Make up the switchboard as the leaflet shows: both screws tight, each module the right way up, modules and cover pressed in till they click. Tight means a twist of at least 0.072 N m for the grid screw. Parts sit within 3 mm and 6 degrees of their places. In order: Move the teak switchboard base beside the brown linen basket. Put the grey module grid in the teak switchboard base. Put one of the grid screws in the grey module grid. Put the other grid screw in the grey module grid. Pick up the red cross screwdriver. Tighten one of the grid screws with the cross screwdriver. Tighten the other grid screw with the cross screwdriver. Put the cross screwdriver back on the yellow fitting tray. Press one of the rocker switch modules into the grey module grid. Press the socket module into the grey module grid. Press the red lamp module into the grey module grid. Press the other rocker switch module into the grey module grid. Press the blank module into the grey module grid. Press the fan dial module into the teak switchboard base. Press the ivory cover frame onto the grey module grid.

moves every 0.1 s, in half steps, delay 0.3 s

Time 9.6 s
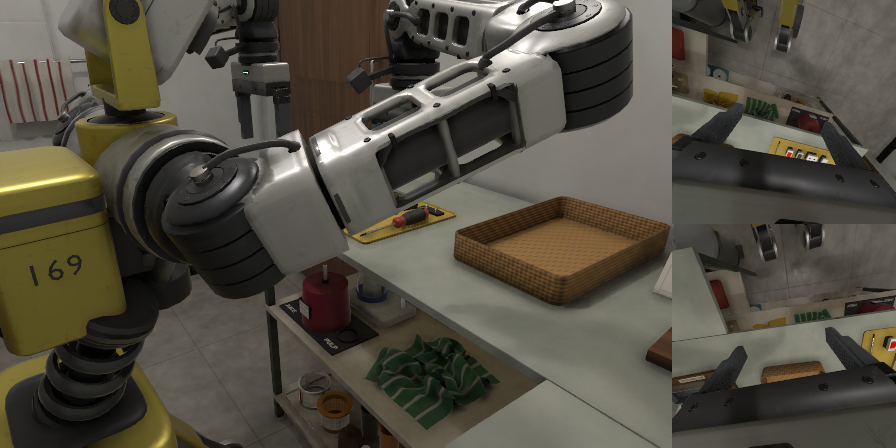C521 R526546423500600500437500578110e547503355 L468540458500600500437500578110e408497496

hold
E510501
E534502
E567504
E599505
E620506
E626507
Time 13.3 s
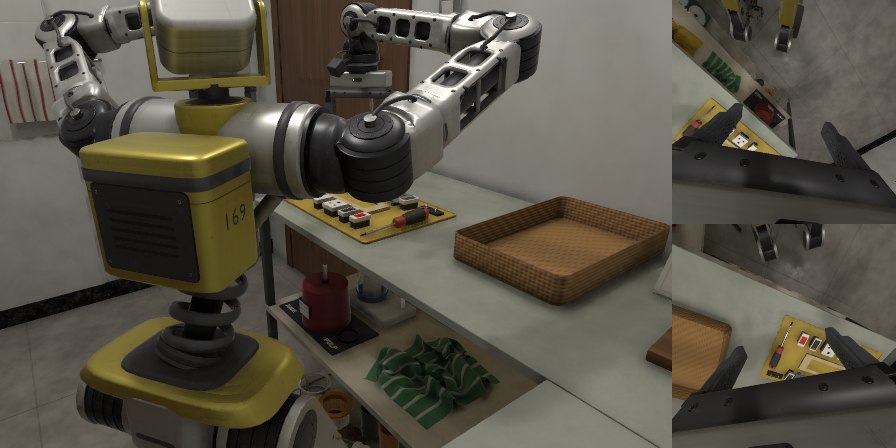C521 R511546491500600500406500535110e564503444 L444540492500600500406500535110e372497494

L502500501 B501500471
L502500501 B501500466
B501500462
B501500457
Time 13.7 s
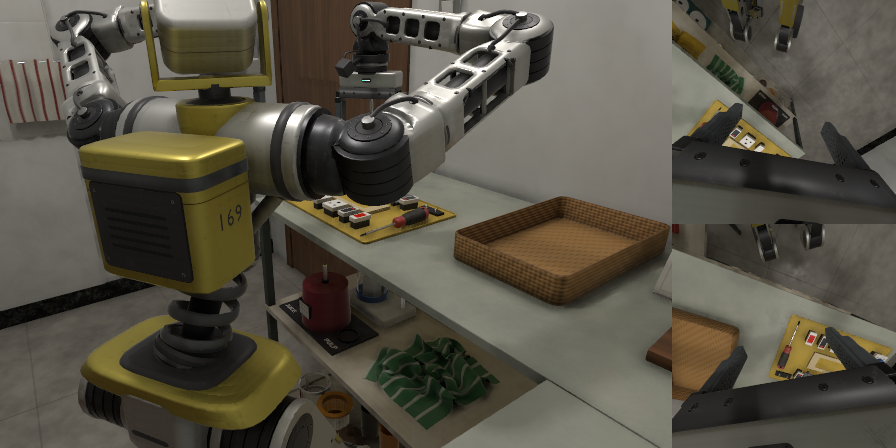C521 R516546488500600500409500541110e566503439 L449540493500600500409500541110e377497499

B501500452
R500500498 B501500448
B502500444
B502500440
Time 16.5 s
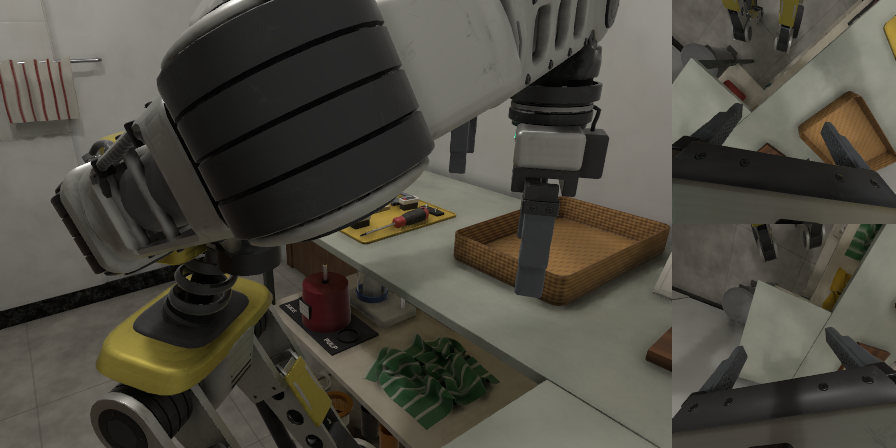C521 R543546352500600500537500593110e497503301 L545540419500600500537500593110e546497493

B501500436
B501500440
B501500444
B502500447
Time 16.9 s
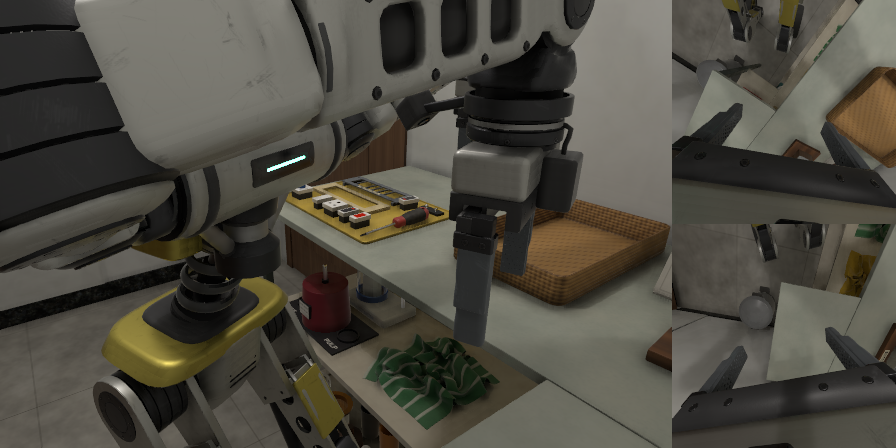C521 R529546335500600500555500583110e474503295 L546540401500600500555500583110e563497472

B501500451
B501500456
R500498502 B501500461
B501500466
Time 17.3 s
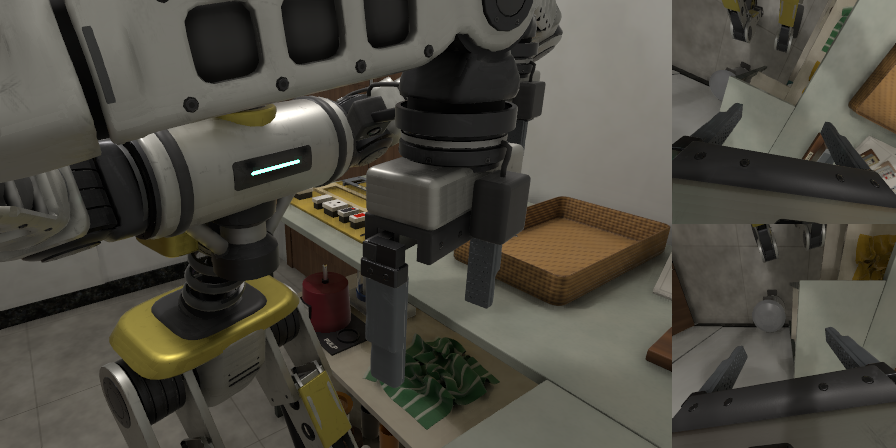C521 R516546324500600500569500573110e454503294 L543540386500600500569500573110e573497453

B501500471
L500500502 B501500476
B500500481
B500500486
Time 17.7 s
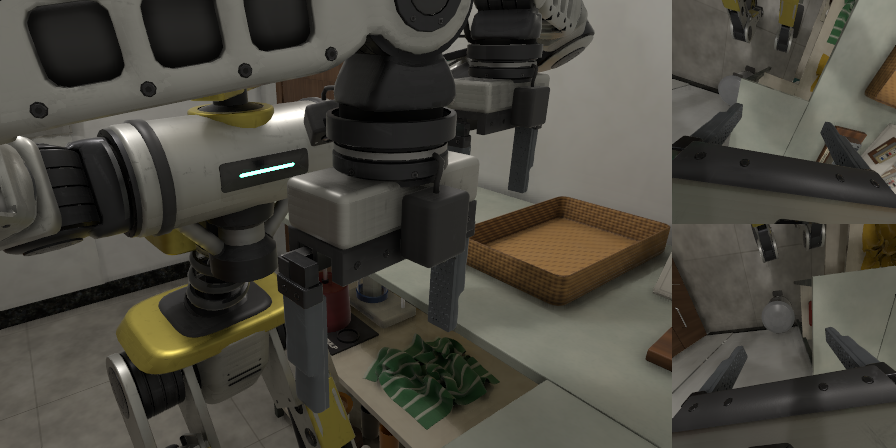C521 R507546318500600500576500564110e441503295 L541540377500600500576500565110e577497439

R502500502 B500500492
hold
hold
hold
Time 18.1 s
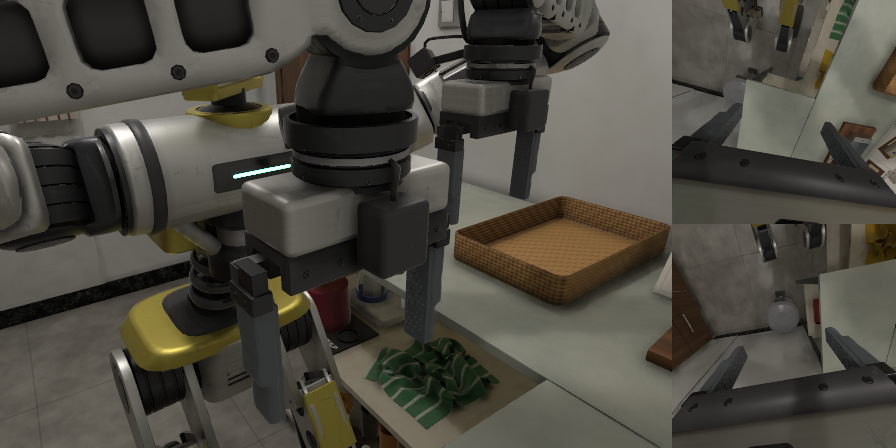C521 R502546316500600500580500560110e434503297 L539540373500600500580500560110e579497432

hold
L509508484493494504482
L521518463485488505500
L535530442475480509500
L544536426467474511500
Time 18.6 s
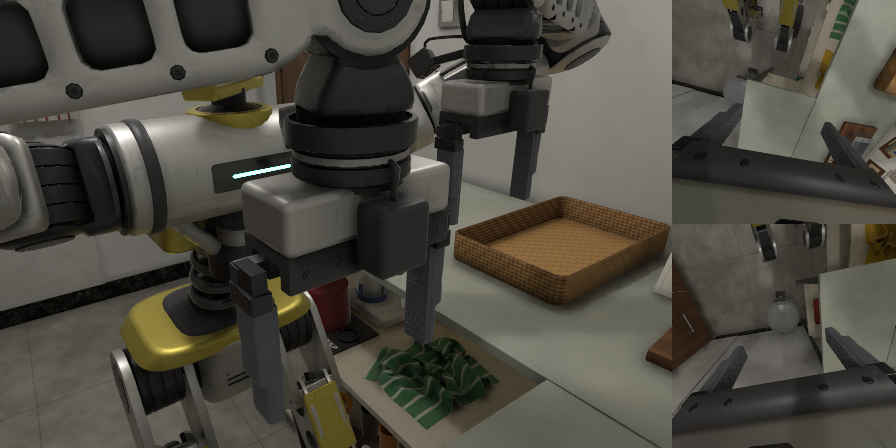C521 R502546316500600500580500560110e434503297 L539540373500600500580500560110e579497431

L556542422464470511500e514538520
L566544422463468509500
L573546424464468505500
L576548430464466501500
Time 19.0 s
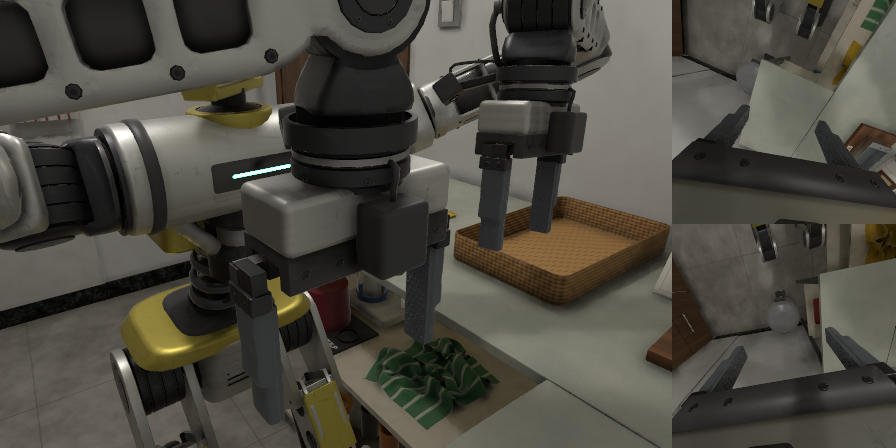C521 R502546316500600500580500560110e434503297 L546545361495598483570516569092e582504433

L579548435465464499500
L582550439465464497500e506528509
L581552437462462493500e506528499
L576548434458458492500
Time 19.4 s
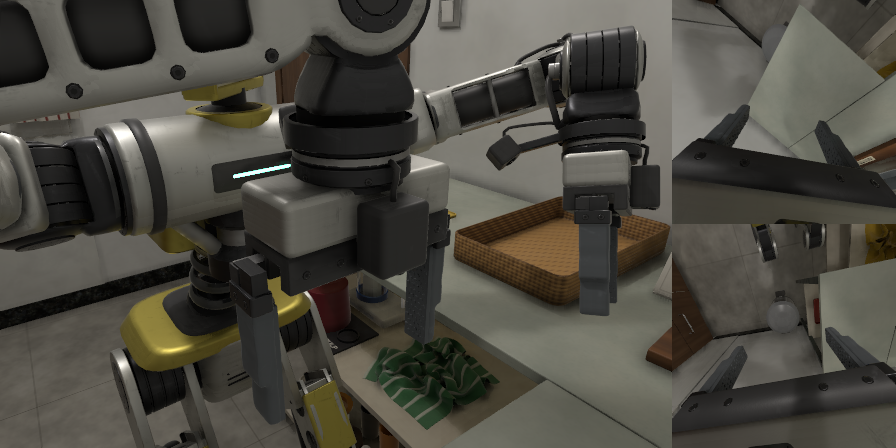C521 R502546316500600500580500560110e434503297 L561555345498590457551538577092e585512437

L566538430455452499500
L555524430455446507500
L553508440461442518500
L561498459467440527500
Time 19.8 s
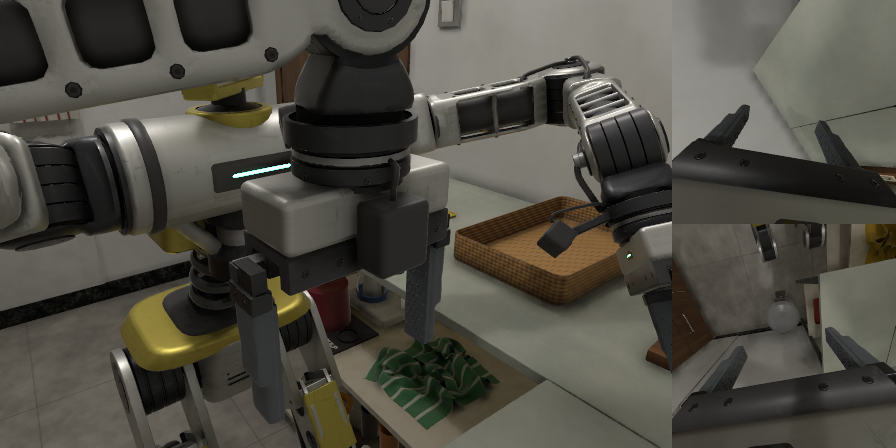C521 R502546316500600500580500560110e434502297 L578566331517575436531558576092e587519436

L572496482474438534500
L582500500481436536500
L589504519485436538500
L593510536489438539500e500502498
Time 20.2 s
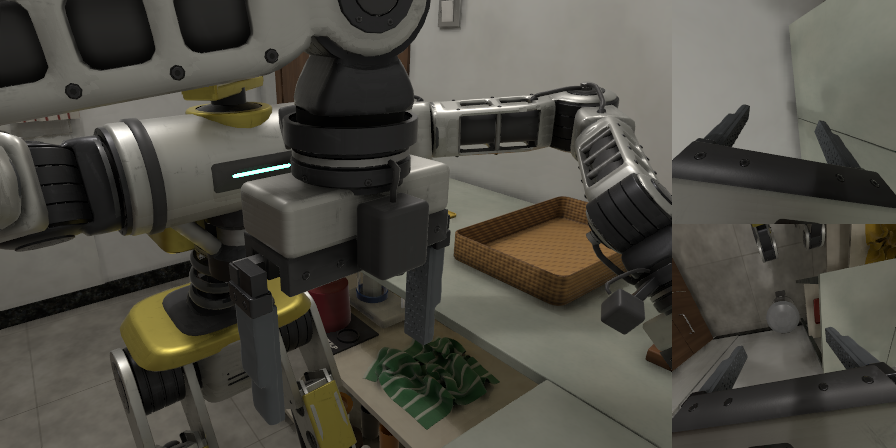C521 R502546316500600500580500560110e434502297 L591569319539559429493579561092e587527427

L594514551492440540500e501498506
L591514559493440538500e500496510
L585518569493442538500
L578518576494444540500
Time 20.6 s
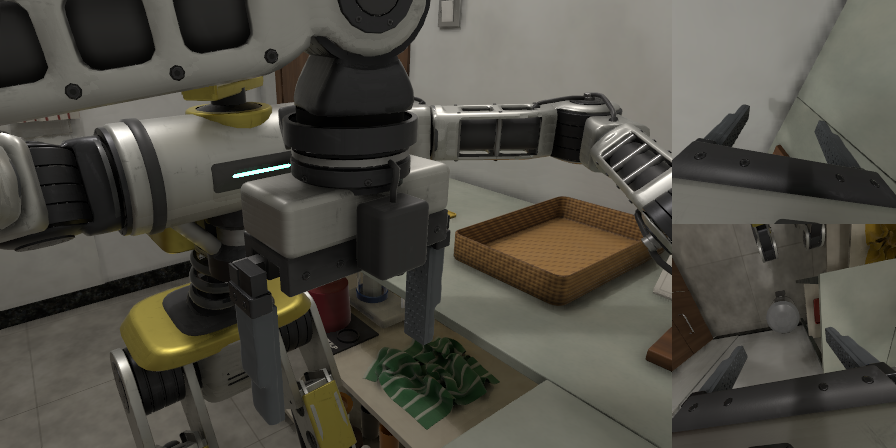C521 R502546316500600500580500560110e434503297 L607570321551563441451577540092e587529425

L571514582494446540500
L564516585494448540500
L556516589492450540500
L553514593490450541500
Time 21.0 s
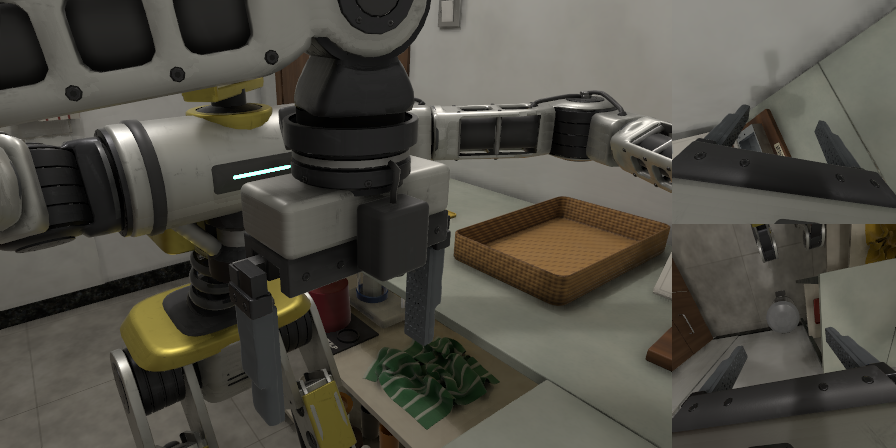C521 R502546316500600500580500560110e434503297 L626573335552576461419559507092e588530428

L547510595487450539500
L541510592487452537500
L532526577490462531500
L522542557492474522500
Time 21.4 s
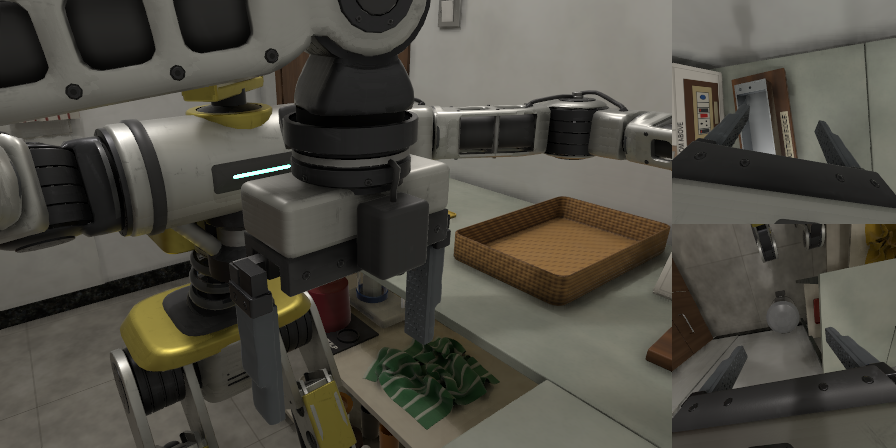C521 R502546316500600500580500560110e434503297 L640577354539588474410531470092e588531434

L512546528496486513500
L504536509499494504500
L500520498
L500506500500500500500
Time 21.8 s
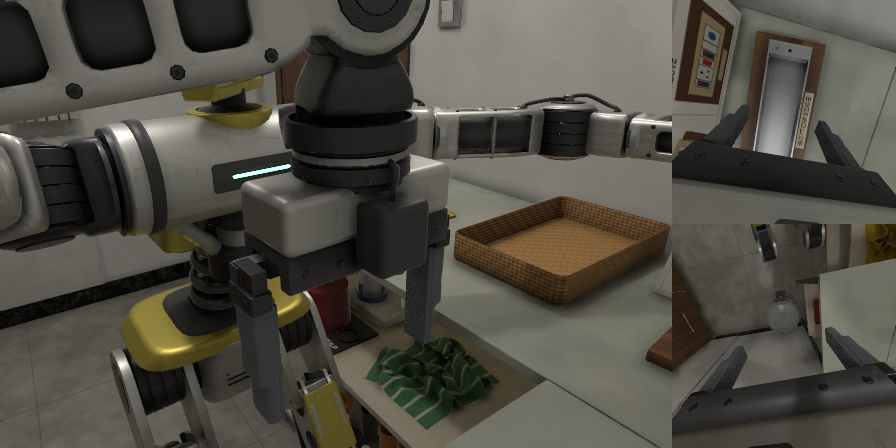C521 R502546316500600500580500560110e434503297 L648583373522594476421503439092e587533440

hold
hold
L498516498
L495534497
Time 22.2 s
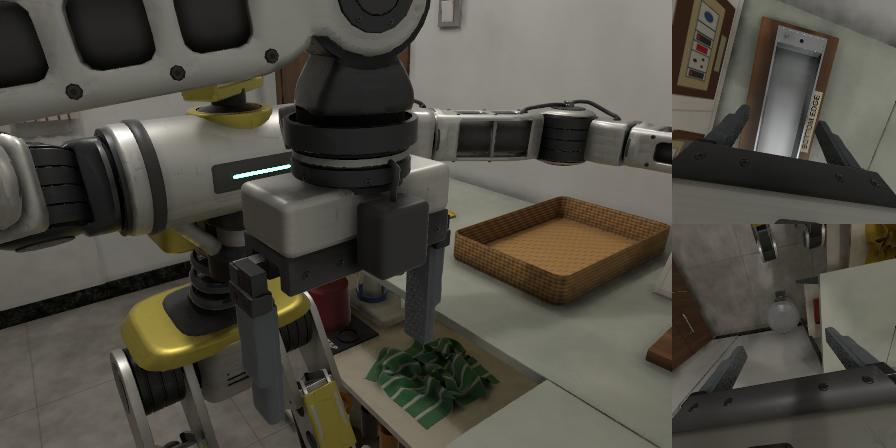C521 R502546316500600500580500560110e434503297 L648588374520595475422500437092e587534440

L496542499
L498540500
L500536500
L500530500
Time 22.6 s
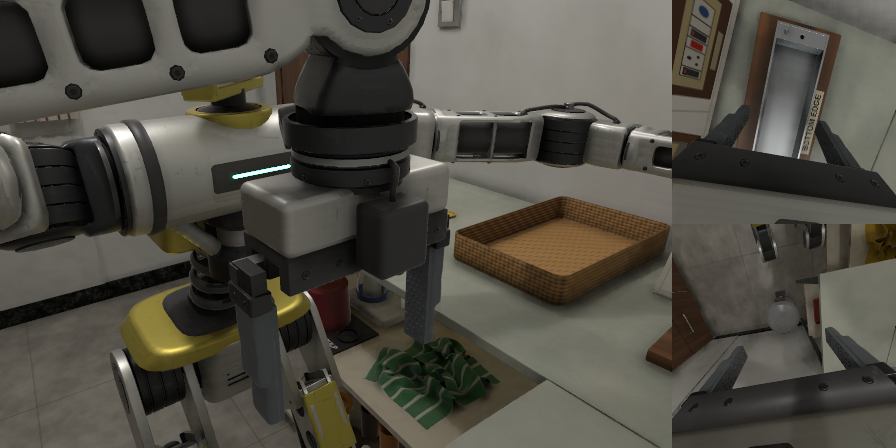C521 R502546316500600500580500560110e434503297 L648590374520595475422500437092e587536440

L500518500
hold
hold
L500500500500500500460
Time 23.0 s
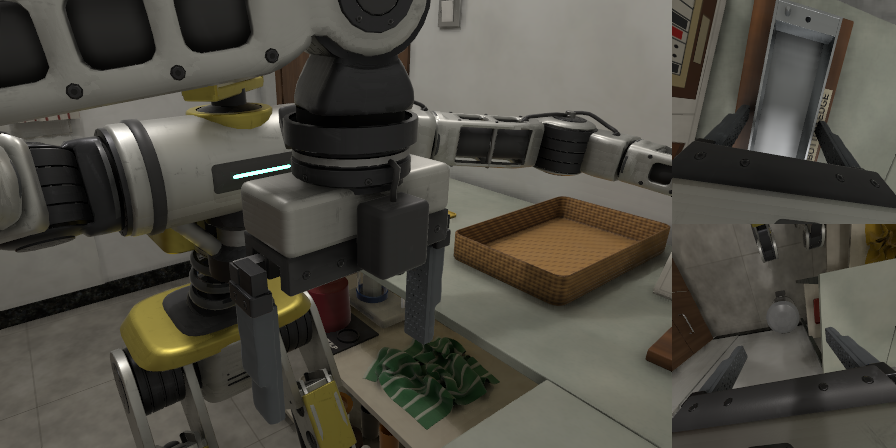C521 R502546316500600500580500560110e434503297 L648599374520595475422500437092e587538439

L500500500500500500460
L500500500500500500460
L500500500500500500490
L500500500500500500490
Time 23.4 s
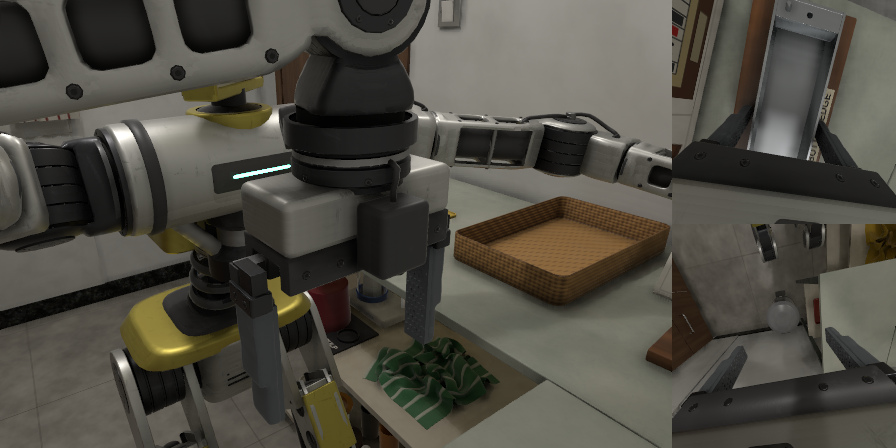C521 R502546316500600500580500560110e434503297 L648599374520595475422500437073e587539439

L500500500500500500490
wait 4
R500496500 L500496500e500490500
R500486500e500484500 L500486500e500478500
R500470500e500470500 L500468500e500466500
R498456500e500460500 L500446500e500456500
R496444501e500452502 L499428496e500450502
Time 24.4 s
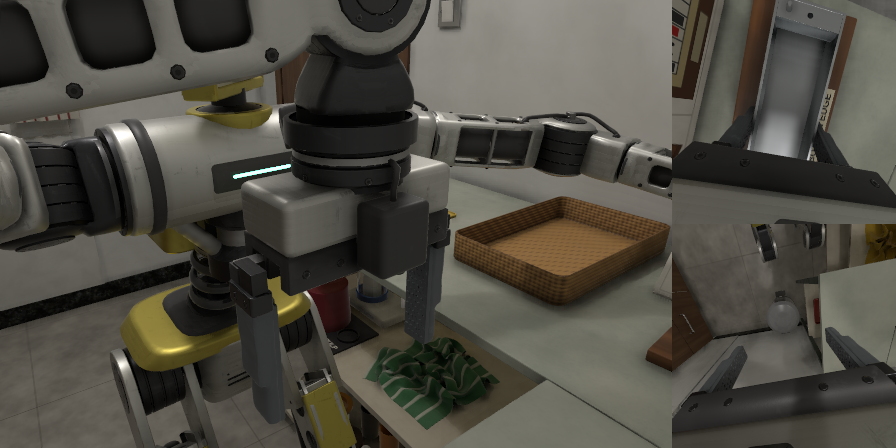C521 R502546316500600500580500560110e434502297 L648599374520595475422500437072e587538439

R496448501e500454502 L498426498e499448506
R498458500e500458500 L498438500e499452506
R498462500e500460500 L498448502e501456504
R498462500e500462500 L498454500e500460502
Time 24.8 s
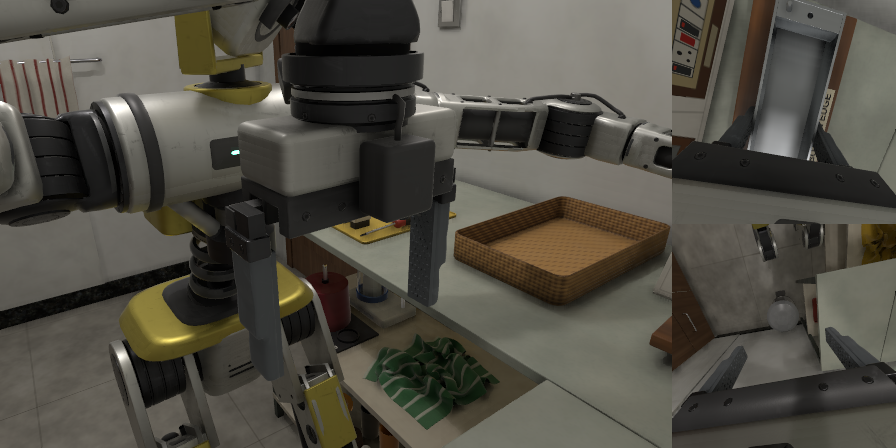C521 R503537316500600500580500560110e434494297 L648592374520595476422500437072e587530439

R498462500e500464500 L498454500e500460502
R498464500e500464500 L498454500e500462502
R498468500e500464498 L498456500e500462502
R498476500e499468496 L498466500e500464500
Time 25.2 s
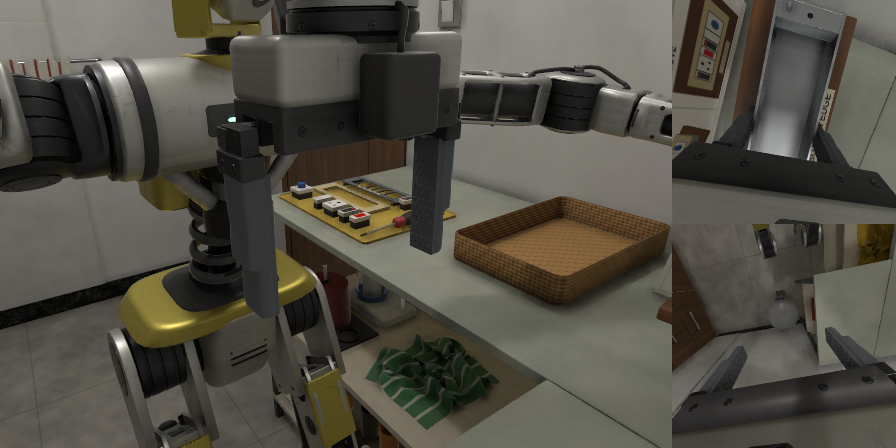C521 R503528316500600500580500560110e434485297 L648581374520595476422500437072e587520439

hold
hold
hold
hold
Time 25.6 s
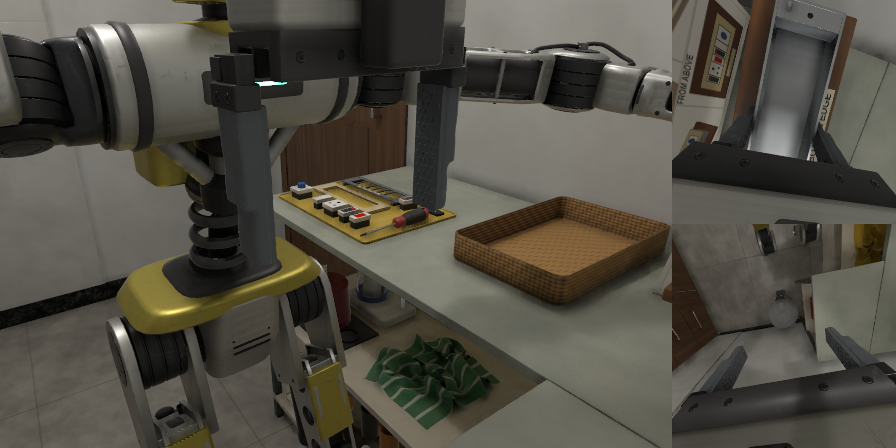C521 R503521316500600500580500560110e434478297 L648574374520595475422500437072e587513439

R496496501
L494488499
L476490495498506500500
L454490487498512500500
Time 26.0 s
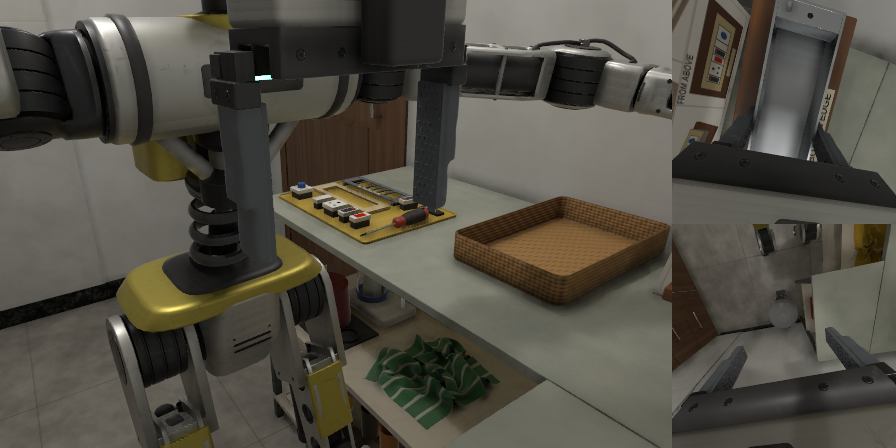C521 R503521316500600500580500560110e434477297 L648575374520595476422500437072e587512439

L428490478500518500500
L411490471500522500500
L402490469500524500500
L402492469500526500500
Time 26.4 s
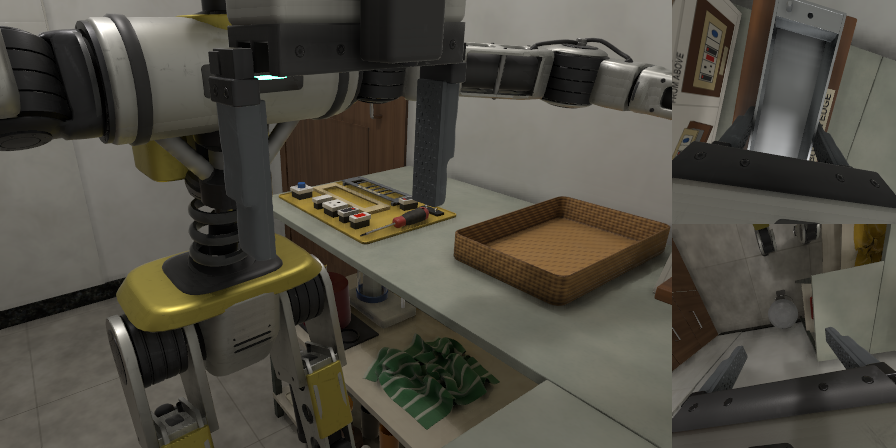C521 R503521316500600500580500560110e434477297 L643574372519595474420500441072e587512442

L402492467500526500500
L404490466500526500500
L402490469498526500500
L402492469498524500500e502498489
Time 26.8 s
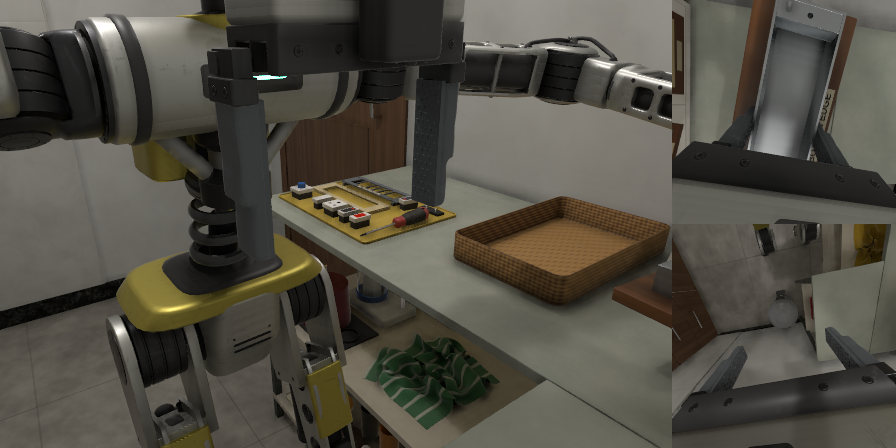C521 R503521316500600500580500560110e434477297 L623574366514595472410500456072e586512446

L402492469500524500500e503496485
L402490467500526500500e504498479
R498500500 L406490470500526500500e504498471
L415492474500522500500
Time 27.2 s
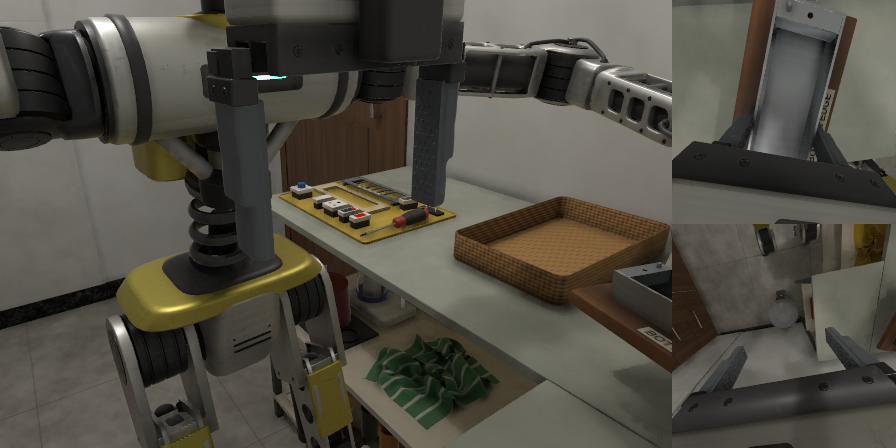C521 R503521316500600500580500560110e434477297 L603574358509595469404500473072e586512446

L435492480498516500500
L456492486498512500500
L480492494
L492492500
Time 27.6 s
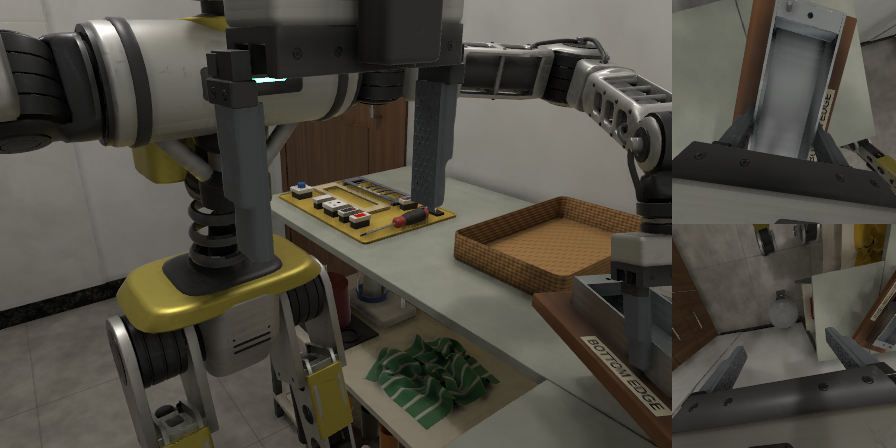C521 R502521316500600500580500560110e434478297 L583574352503595469400500491072e587512440

hold
hold
B499500501
B493500508
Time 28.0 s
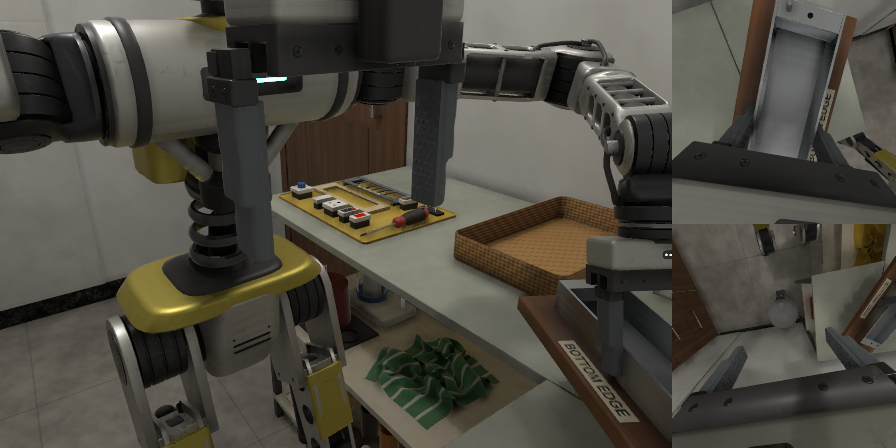C521 R503521316500600500580500560110e434478297 L577574350501595468400500497072e587512438

B483500521
L499490506 B472499536
R497496507 B462498548
R499498504 L499490506 B453498558
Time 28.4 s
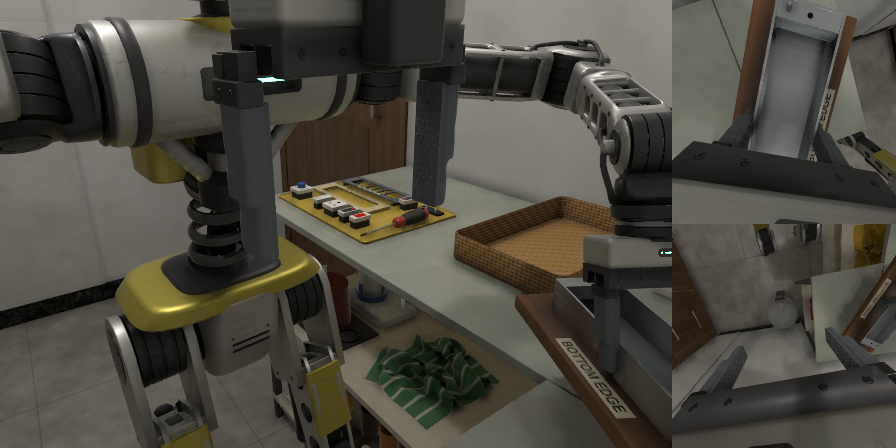C521 R503521318500600500579500561110e434478298 L577574352502595468400500495072e586512440

B447497566
R498498504 B443496572
L498490502 B441496574
B441496573
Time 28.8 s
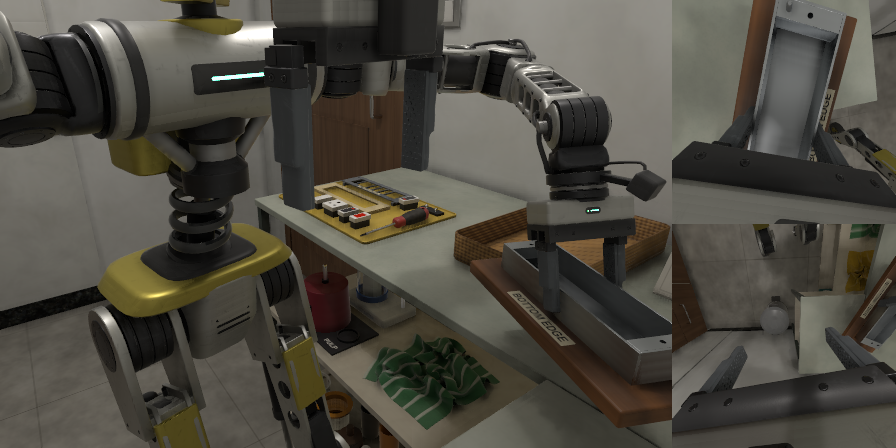C521 R505521339500600500569500573110e439478307 L573574385507595469402500480072e571512469

B444496570
B449497564
B457498555
B466498544
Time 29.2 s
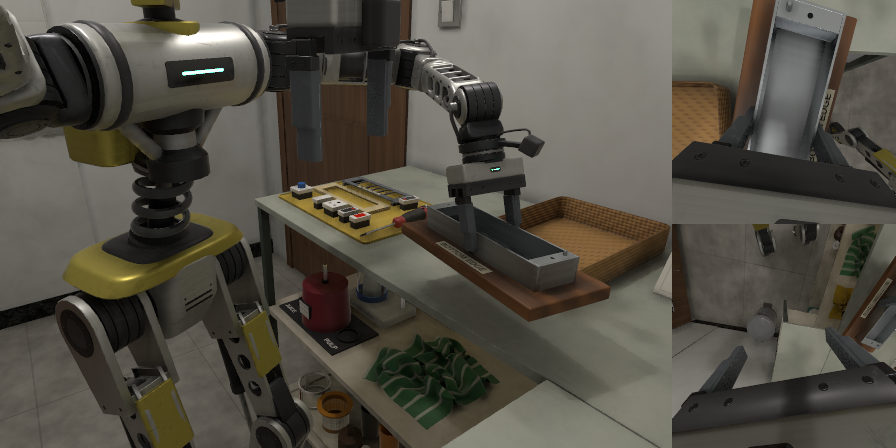C521 R502521365500600500553500585110e445478323 L560574424513595470408500461072e537512510

B475499532
R499500496 L499492496 B486500518
L500492496
R501502496
